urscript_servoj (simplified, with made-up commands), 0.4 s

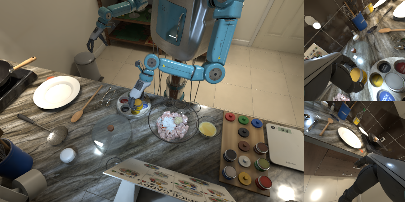R joints -13 41 6 109 35 -58 9, 382 -405 103, 0 0 -100, 100 0 0, 96, tips 15 -12 123, 21 106 124, 4 106 125. L joints 21 22 -40 105 -2 -87 59, 459 175 119, 0 0 -100, -95 -31 0, 43, tips 15 -18 124, 24 -76 125, 7 -76 125. Torso joints 496. Base. Camera 728 645 796, -38 -50 -78, -79 61 -1
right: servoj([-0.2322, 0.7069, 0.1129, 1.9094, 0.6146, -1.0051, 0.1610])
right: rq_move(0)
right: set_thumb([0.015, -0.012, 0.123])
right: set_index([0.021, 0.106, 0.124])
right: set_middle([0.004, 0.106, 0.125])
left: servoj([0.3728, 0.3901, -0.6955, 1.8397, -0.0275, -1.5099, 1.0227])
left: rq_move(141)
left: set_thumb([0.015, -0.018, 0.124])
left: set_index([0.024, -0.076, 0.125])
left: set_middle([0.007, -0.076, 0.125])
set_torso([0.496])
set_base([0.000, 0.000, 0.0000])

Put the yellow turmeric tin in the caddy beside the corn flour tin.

right: servoj([-0.2327, 0.7073, 0.1134, 1.9082, 0.6169, -1.0032, 0.1597])
left: servoj([0.3841, 0.3195, -0.7617, 1.7218, -0.0919, -1.4459, 1.0794])
left: rq_move(179)
left: set_thumb([0.016, -0.034, 0.121])
left: set_index([0.023, -0.068, 0.124])
left: set_middle([0.007, -0.068, 0.123])
set_base([0.000, 0.000, 0.0001])
